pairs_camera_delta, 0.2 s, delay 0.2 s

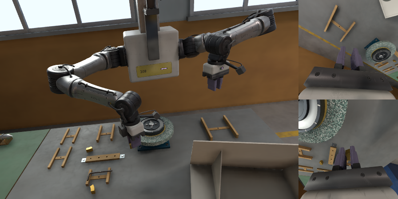R -57 166 739, 9 87 49, 53 38 -76, 14. L 275 -57 794, 9 86 49, -86 32 -39, 19. Base. Camera 627, -9 -86 -49

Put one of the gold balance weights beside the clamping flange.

R: position x=+67 y=-56 z=+55 rotation rx=-1.2 ry=-16.7 rz=-9.7 grip=-14 | L: position x=+0 y=+0 z=+0 | base forward=+0 left=+0 turn_left=+0.0
